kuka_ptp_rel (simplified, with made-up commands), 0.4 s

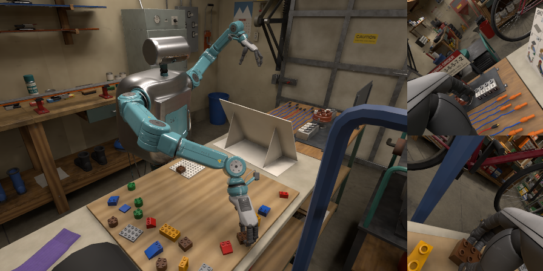R joints 98 37 -111 59 63 -63 83, 665 -404 34, 0 0 -100, 67 -74 0, 27, tips 15 25 125, 24 66 125, 6 67 125. L joints 41 107 11 100 108 -94 13, 347 478 407, 0 0 -100, -100 0 0, 96, tips 15 12 123, 21 -106 124, 4 -106 125. Torso joints 298. Base. Camera 795 -937 657, -42 79 -45, 88 48 1

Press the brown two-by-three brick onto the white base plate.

R: PTP_REL {A1 1.57, A2 1.05, A3 0.32, A4 2.69, A5 -0.16, A6 -1.76, A7 0.28}
R: GRIP(10.2)
R: SET_thumb({thumb_x 2.0, thumb_y 16.2, thumb_z -8.9})
R: SET_index({index_x -1.6, index_y -10.1, index_z -3.9})
R: SET_middle({middle_x -1.0, middle_y -8.4, middle_z -3.9})
L: PTP_REL {A1 0.15, A2 -0.07, A3 -0.06, A4 0.01, A5 -0.04, A6 -0.09, A7 -0.01}
